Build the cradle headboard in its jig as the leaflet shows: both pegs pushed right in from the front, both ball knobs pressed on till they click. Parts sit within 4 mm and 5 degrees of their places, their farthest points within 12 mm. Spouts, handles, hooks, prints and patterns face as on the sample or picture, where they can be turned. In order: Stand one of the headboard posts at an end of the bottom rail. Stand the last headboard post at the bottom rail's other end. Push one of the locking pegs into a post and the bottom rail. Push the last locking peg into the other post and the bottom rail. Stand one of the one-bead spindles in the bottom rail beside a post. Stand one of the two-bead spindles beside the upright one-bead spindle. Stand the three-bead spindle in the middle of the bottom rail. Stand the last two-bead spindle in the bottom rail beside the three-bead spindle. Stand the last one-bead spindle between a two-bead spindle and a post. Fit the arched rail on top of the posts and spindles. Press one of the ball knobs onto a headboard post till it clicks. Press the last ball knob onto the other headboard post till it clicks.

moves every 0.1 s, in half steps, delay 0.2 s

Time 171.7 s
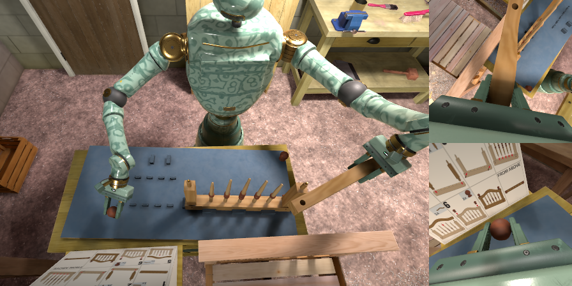C559 R414726307475567430406499533038e409685415 L618663321462591483459500591037e632650393

R582440532500486500500 L476496501500504500500e500494500
R582440532499488498500 L454494502500508500500
R581440534499488498500 L428492501500510500500
R581442534500488500500 L411492502500514500500
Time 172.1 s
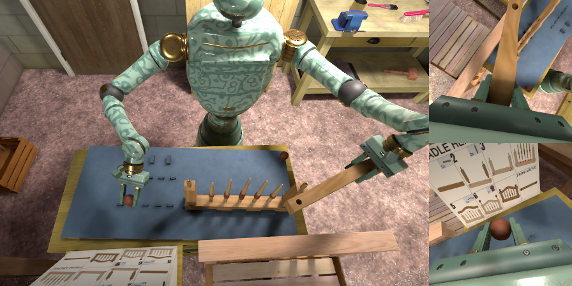C559 R432713314482567428403499523038e407682417 L615663321461591484460500592037e632649393

R583442533500488500500 L403490501500516500500
R585442532502488499500 L401490500500516500500
R585442532500488500500e518490466 L402492502498514501500
R585442532499486498500 L403494504498514501500
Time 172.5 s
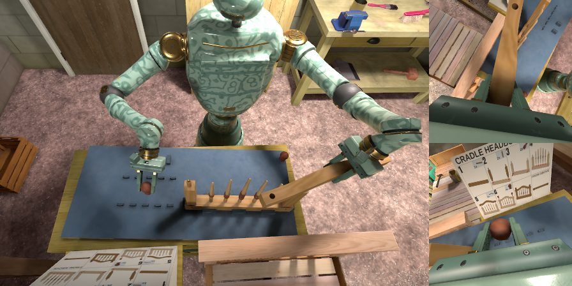C559 R452699322490567426401499513038e409681412 L592662321460591489472500596037e624649389

R583440533499486498500 L403496504500516500500
R583442533500488500500 L401498505500516500500
R585444532500488500500 L403502508500516500500
R586444531500488500500 L402506511501516502500
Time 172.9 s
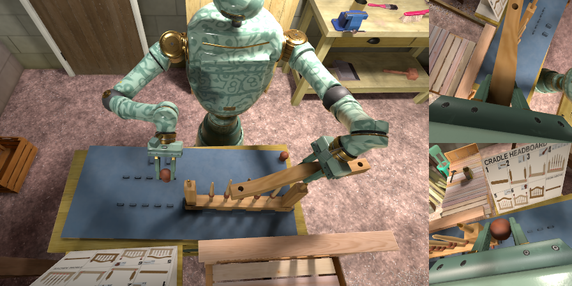C559 R469688329496566425400500505038e413679406 L573662321459591492482500598037e616648385

R584444531502488499500 L403508513501516502500e434506487
R581446530502488499500 L407508512498516501500
R577450527500488500500 L413508511498514501500
R566458522500490500500 L429506510500512500500
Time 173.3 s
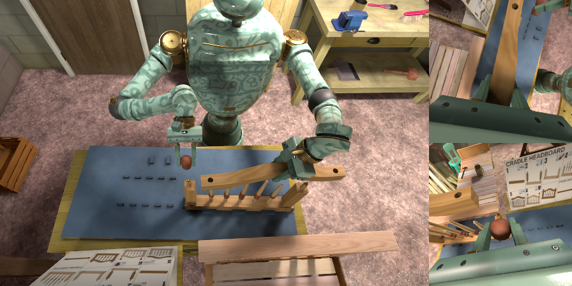C559 R487676335503567426400500496038e423675394 L551664323458591498494499600037e602649382

R548470518500492500500 L450504508500510500500
R528480510 L471500506
L488498504
hold
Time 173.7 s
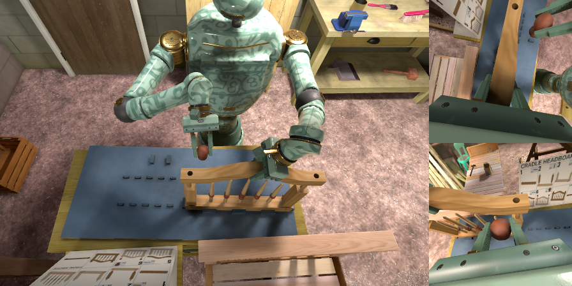C559 R500668340508567426401499489038e432666385 L537666325458591502503500600037e590648381

hold
R499498503
hold
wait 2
L500508500
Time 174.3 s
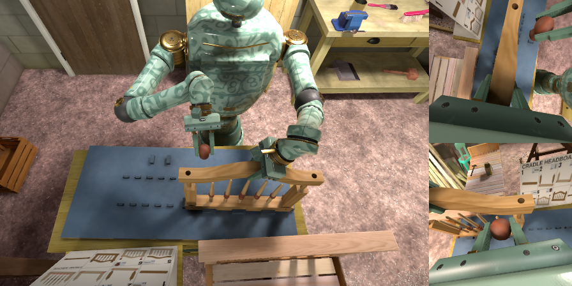C559 R501667340508567426401499489038e433665384 L536666325458591501503500600037e590648381

L499518498
L499518498
L498512501
L499512503
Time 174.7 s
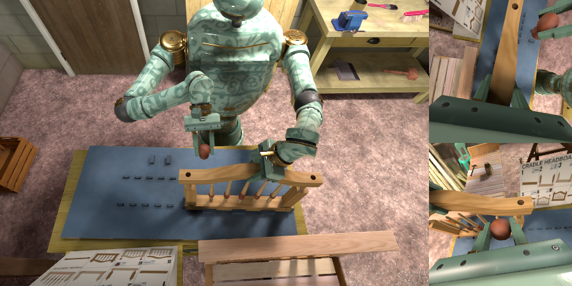C559 R501667340508567426401499489038e433665384 L536669324458591501503500600037e590650381

L501516502
L501520502
L501520502
L501514502
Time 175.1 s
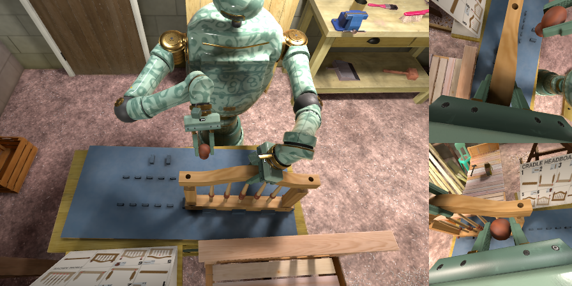C559 R501667340508567426401499489038e433665384 L536672324458591501503500600037e590653381

hold
hold
hold
L501514502
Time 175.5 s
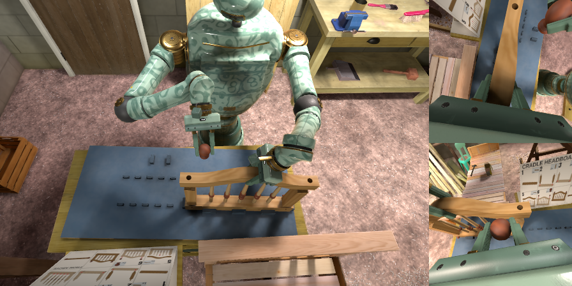C559 R501667340508567426401499489038e433665384 L536675324457590501503500600037e591655381

L503526505
L504530503500500500500
L503530501
L500528500
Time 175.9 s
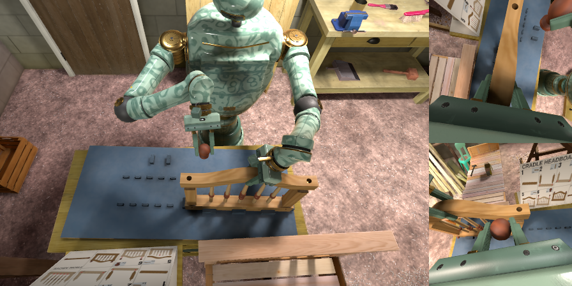C559 R500667340508567426401499489038e433665384 L537678325458591501503501600038e593658381

L500528500
L500526500
L500522500
L500510500
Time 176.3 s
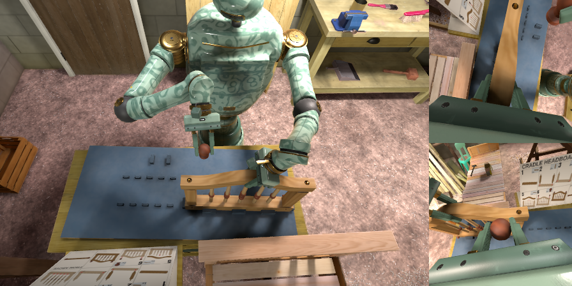C559 R500667340508567426401499489038e433665384 L536682325458591501503500600038e593661382

L500502500
hold
hold
hold
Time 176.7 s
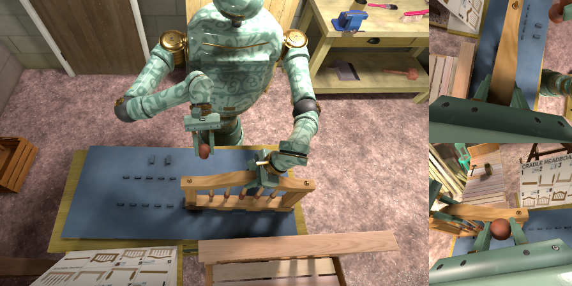C559 R501667340508567426401499489038e433665384 L536683325458591501503500600037e593661382

L500498500500500500500
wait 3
L501500502500500500522
hold
R501500502
